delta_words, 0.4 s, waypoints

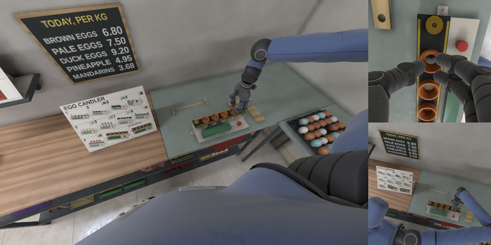R 319 668 558, 0 100 0, 33 0 -94, 14, tips 0 -19 176, 15 18 178, -15 18 178. Base. Head -14 56. Camera 787, 0 83 55, 100 0 0

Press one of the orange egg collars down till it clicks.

R down 2 near 1 open 3t500498501i500501501m500502501 B500500500
